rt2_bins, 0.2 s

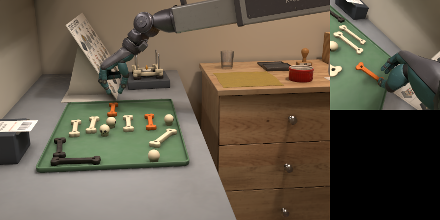R 778 92 68, 0 0 -100, 89 46 0, 21, tips 15 30 122, 24 65 122, 6 66 123, -9 31 79, -18 32 70. Base. Camera 110 1231 431, 38 -87 -31, -92 -39 -2

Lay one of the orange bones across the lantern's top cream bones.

0 128 153 119 127 129 125 198 128 128 128 128 128 128 128 128 128 128 128 128 128 128 128 128 128 128
